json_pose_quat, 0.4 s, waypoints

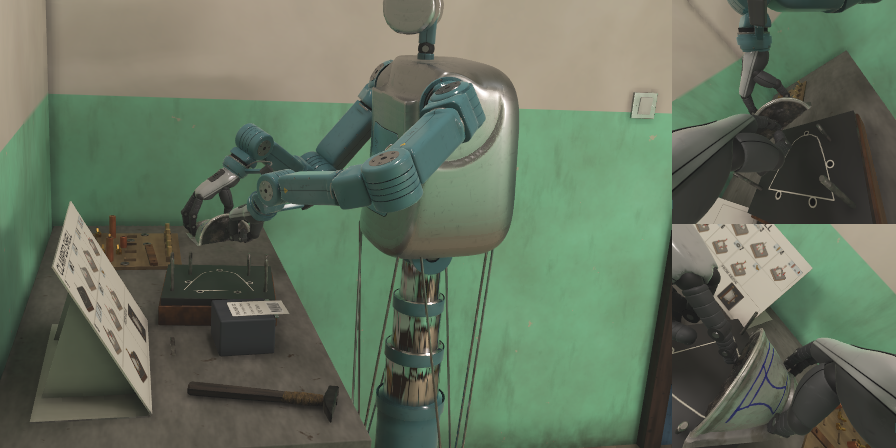R 505 -31 1001, 0 -1 -100, 98 21 -1, 62, tips 4 12 124, 22 88 126, 4 89 126. L 447 110 986, 5 -18 -98, -53 83 -17, 0, tips 33 -78 95, 28 -122 115, 5 -40 64. Base. Camera 661 1883 1535, -22 -94 -26, -98 21 6
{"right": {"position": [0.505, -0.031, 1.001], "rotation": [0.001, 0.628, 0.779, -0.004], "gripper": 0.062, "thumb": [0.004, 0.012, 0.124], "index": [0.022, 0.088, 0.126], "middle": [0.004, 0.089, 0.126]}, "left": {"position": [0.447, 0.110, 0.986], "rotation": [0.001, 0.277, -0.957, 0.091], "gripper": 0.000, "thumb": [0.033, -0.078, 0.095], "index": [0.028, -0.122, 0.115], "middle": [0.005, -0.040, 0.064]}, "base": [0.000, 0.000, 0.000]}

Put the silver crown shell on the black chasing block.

{"right": {"position": [0.497, 0.005, 1.005], "rotation": [-0.002, 0.712, 0.702, 0.000], "gripper": 0.046, "thumb": [0.017, 0.051, 0.115], "index": [0.020, 0.059, 0.122], "middle": [0.005, 0.073, 0.123]}, "left": {"position": [0.467, 0.146, 0.988], "rotation": [0.014, 0.166, -0.981, 0.098], "index": [0.033, -0.132, 0.107]}}
